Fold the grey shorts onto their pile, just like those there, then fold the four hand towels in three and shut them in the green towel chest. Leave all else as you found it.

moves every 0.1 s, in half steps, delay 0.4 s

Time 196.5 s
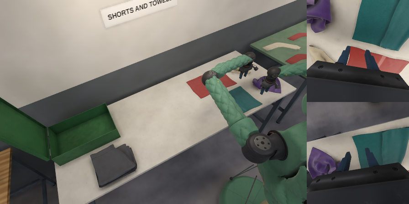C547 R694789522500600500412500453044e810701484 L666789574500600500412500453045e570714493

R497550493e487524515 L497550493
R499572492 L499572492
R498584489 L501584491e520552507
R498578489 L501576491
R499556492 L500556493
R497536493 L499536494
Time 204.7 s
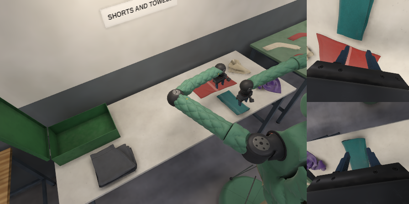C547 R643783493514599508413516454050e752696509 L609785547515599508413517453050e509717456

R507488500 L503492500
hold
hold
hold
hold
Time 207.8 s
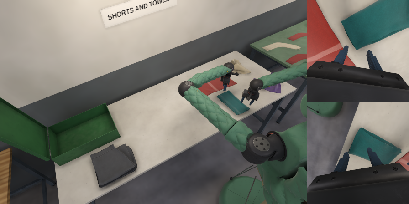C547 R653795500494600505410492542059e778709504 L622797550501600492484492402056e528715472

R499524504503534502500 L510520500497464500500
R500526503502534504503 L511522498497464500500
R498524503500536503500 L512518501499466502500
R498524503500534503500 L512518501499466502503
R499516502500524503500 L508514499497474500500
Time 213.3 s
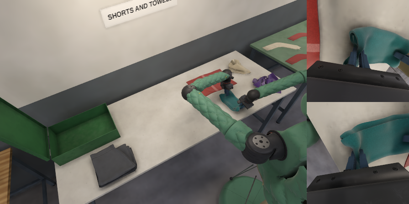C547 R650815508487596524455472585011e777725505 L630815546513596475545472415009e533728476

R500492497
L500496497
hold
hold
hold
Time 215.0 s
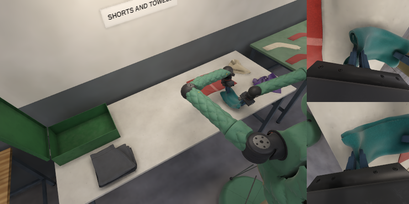C547 R649808508487596524455472585011e777720505 L630808546513596475545472415009e532725476

R485462548500472500500 L449460522500470500500
R484460550502470501500e497496500 L451458524500470500500e484486488
R482460551502470501500e488486503 L452460522500468500500
R482460551500470500500e485480504 L456460520500470503500
R481458553502468501500 L451458519502468501500
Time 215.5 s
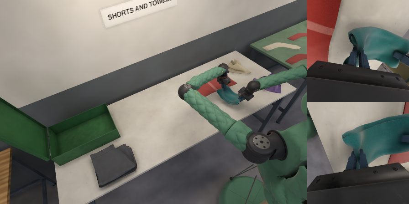C547 R646801517483596522441472576011e778716505 L621801550517596477559471425009e527722472

R481460550502470501500 L455462517500470500500
R478458554502470501500 L454456519500470500500
R478462554501470498500 L458460517499470502500e493488493
R480462555501470498500 L461460516500470500500e493486493
R478460554502472501500 L461460516500470500500
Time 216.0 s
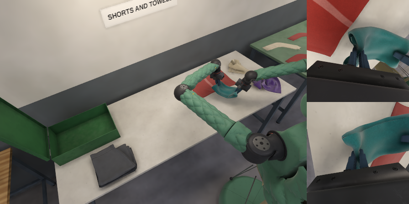C547 R641791532477596516423472557011e776711505 L607791556522596483578472444009e519717466

R477460552502472501500 L462460515500470500500
R476462554500472500500 L465460514500470500500
R474462556500470500500 L465460514500470500500
R474462556502470501500 L467460515500470500500
R476464550502474501500 L471464513500474503500
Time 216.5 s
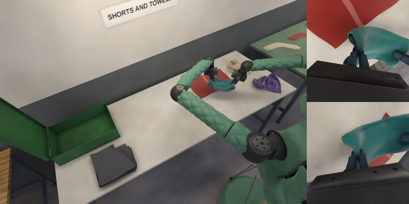C547 R635781547473596510410472533010e770708507 L595781562527596490590472467009e514712460

R484472535502480501500 L479472509500480503500
R490480520502488501500 L488480503500486500500
R497488508502494501500
R502494501 L501494498
R503498500500498500500
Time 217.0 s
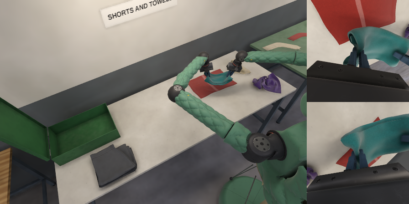C547 R627771563472596502404471508010e758709510 L585771566528596498596472493009e510707455

hold
L501496498
hold
hold
L504494498
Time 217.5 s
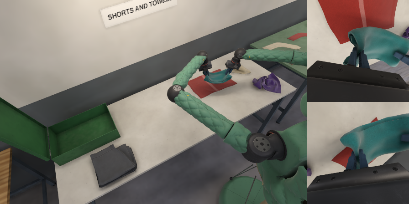C547 R626769565471596501404471504010e757710510 L583769567528596499596472497009e509707455

R505494496
hold
hold
hold
hold
B500501500
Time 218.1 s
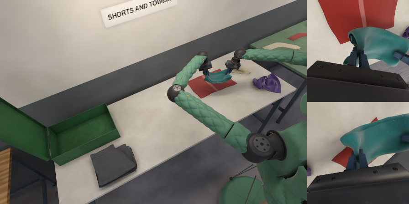C547 R626769565471596501404471504010e757709510 L583769567528596499596472497009e509707455

B501504501
B501508503
B502512505
B503516507
B503520508
B504524509
B505528511
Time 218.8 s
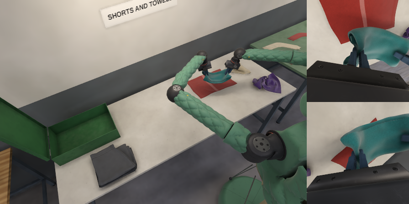C547 R623769565471596501404471503010e752709511 L580769567528596499596472497009e505707453

B505532513
B505535515
B506539516
B507542517
B507545518
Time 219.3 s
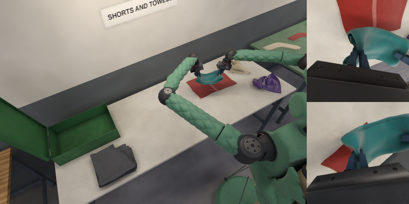C547 R605769564471596500404471500010e737709514 L562769564528596500596472500009e492707449

B507547519
B508550521
B508553522
B509556522
B509557523
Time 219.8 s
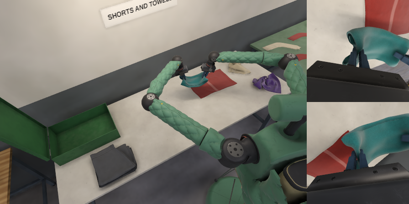C547 R566769559471596498404471494010e698709518 L524769556528596502596472507009e458707435

B509558524
L504496498 B509559524
B509559524
B509561525
B509561525
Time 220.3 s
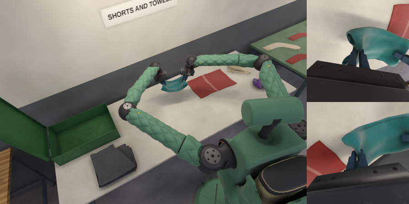C547 R519769550472596495405471486010e653709520 L477769543528596504595472515009e422707417

B509560524
B509562525
B509560524
B509559524
B509558524
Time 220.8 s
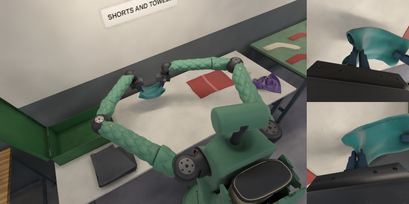C547 R469769535472596493407471477010e605709518 L428769525527596506593472523009e384706394

B508557523
B508555522
B508554522
B508551521
B508548520
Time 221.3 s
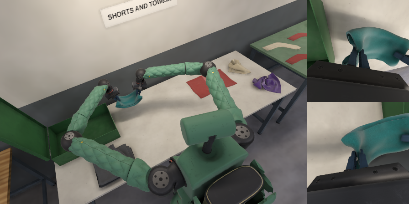C547 R425769518473596491409471470010e567709513 L385769504527596509591472531009e356706373

B507546518
B506542517
B506540516
B506537515
B505532513
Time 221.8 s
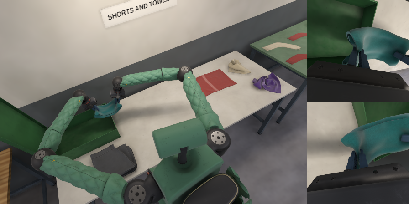C547 R381769496474596488412471462010e520709502 L342769479526596511588471539009e322706344

B505528512
B505525510
B504521508
B503518507
B502513505
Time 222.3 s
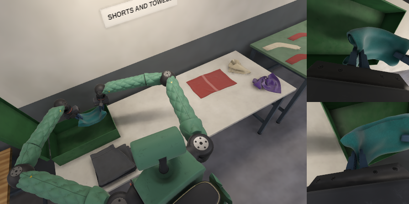C547 R353769479474596487414471457010e493709494 L315769460525596513585472544009e303706325

B501509504
B500505502
hold
hold
hold
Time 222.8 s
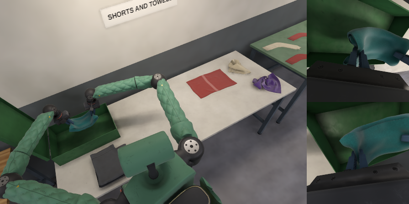C547 R340769471475596486416471455010e481709490 L303769451525596513584472546009e296706316

hold
hold
hold
hold
hold
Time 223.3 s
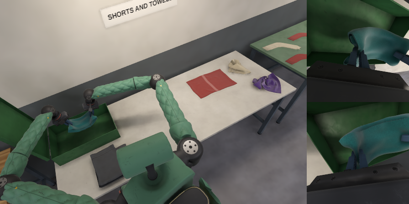C547 R339769470475596486416471455010e480709490 L302769450525596513584472546009e295707316

hold
hold
R501508498 L501508498
R500522497 L500522497
R498544496 L497544498
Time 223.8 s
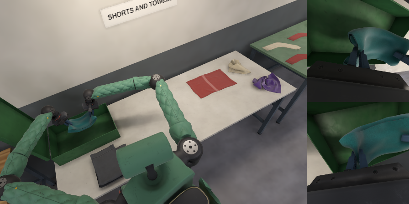C547 R339769470475596486416471455010e480709490 L302769450525596513584472546009e295707316

R497564498 L497564498
R495576496 L495576496
R495576496 L494574498
R496574495e473548493 L495574496
R497570498e474542491 L496572495
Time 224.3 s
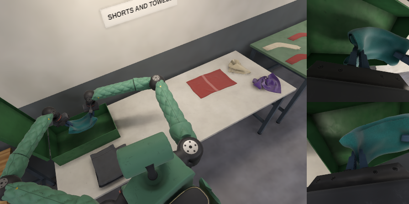C547 R338776470475596486416471455010e478714490 L301776450525596513584472546009e295711316

R495572496 L496572495e505540524
R495570496 L495570496
R497550498 L496548499
R500532497 L500532497
R501514498 L501516498
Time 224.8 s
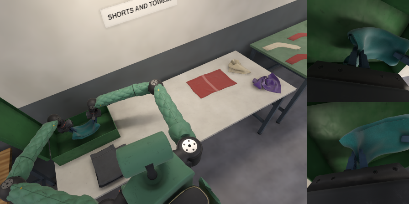C547 R336798469475596486416471455010e475725489 L299798449525596513584472546009e294720317

R504508498 L503508500
R504514501 L503512500500500500500
R503522500 L503522500
R503528500 L503526500
R503526500 L503526500
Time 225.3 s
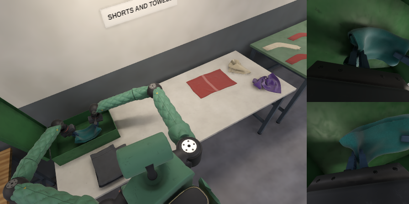C547 R335809469475596486416471455010e473730488 L298809449525596513584472546009e295724318

R503524500 L503526500
R503524500 L503524500
R504518498 L503516500
R504510498500502500510 L503510500500500500510
R506502502502502497504 L500502497499500504505
